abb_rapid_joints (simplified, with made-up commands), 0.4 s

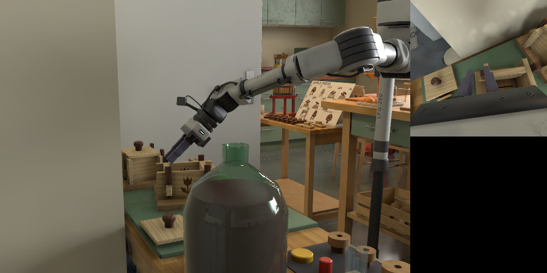R joints -31 96 110 96 132 47 -76, 900 -169 157, 68 -17 -71, -23 -97 0, 24. Torso joints 651. Base. Camera 1323 931 432, -43 -89 -18, -90 43 -1
MoveAbsJ [-30.7,96.5,110.3,96.2,132.4,47.4,-76.2], v10, fine, tool0;
g_MoveTo 24.3;
Set_torso [651.1];
Set_base [0.0,0.0,0.0];

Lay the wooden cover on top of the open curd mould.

MoveAbsJ [-30.7,97.2,109.7,95.4,132.8,57.7,-86.9], v150, fine, tool0;
g_MoveTo 40.3;
Set_torso [648.7];
